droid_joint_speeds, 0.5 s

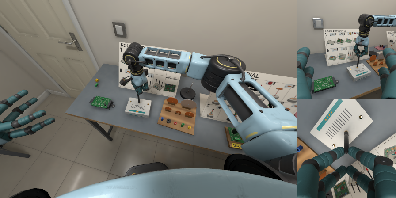R joints 85 13 -90 76 -98 91 -142, 513 -23 1000, 3 -7 -100, 90 43 0, 3, tips 18 -10 131, 19 10 131, -19 7 131, -19 -7 131. L joints -27 16 59 140 -64 77 -134, 339 303 1181, 71 -70 -7, -70 -71 7, 112, tips 19 66 131, 19 -66 131, -19 -66 131, -19 66 131. Torso joints 767. Base. Camera 125 -9 1457, 57 -8 -81, -14 -99 0

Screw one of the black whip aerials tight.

[-0.08, -0.01, 0.11, 0.00, 0.02, 0.13, 1.70, 1.00, 0.000, 0.000, 0.000, 0.000, 0.000, 0.000, 0.000, 0.000, 0.000, 0.000, 0.000, 0.000, 0.00, 0.00, 0.00, 0.00, 0.00, 0.00, 0.00, 0.00, 0.000, 0.000, 0.000, 0.000, 0.000, 0.000, 0.000, 0.000, 0.000, 0.000, 0.000, 0.000, 0.000, 0.000, 0.000, 0.000]
